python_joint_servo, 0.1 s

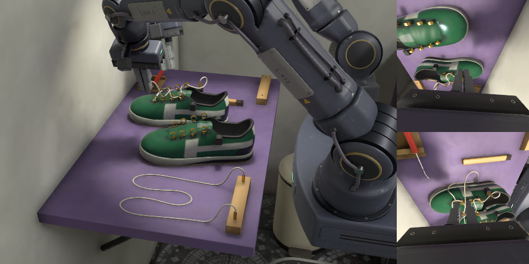R joints -6 44 -12 64 5 86 -92, 540 -189 131, -24 29 -93, -97 -3 25, 13. L joints -16 46 9 69 -8 68 -64, 544 -16 157, -3 -32 -95, 100 -1 -3, 2. Torso joints 473. Base. Camera 210 913 645, 18 -82 -54, -98 -22 0
right.servo_j([-0.111, 0.777, -0.216, 1.123, 0.090, 1.496, -1.599])
right.gripper.move(0.013)
left.servo_j([-0.283, 0.801, 0.165, 1.206, -0.134, 1.180, -1.116])
left.gripper.move(0.002)
torso.move(0.473)
base.move(0.000, 0.000, 0.000)

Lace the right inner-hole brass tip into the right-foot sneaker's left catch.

right.servo_j([-0.027, 0.779, -0.188, 1.068, 0.128, 1.559, -1.686])
left.servo_j([-0.199, 0.683, 0.223, 1.256, -0.086, 1.094, -1.216])
left.gripper.move(0.000)
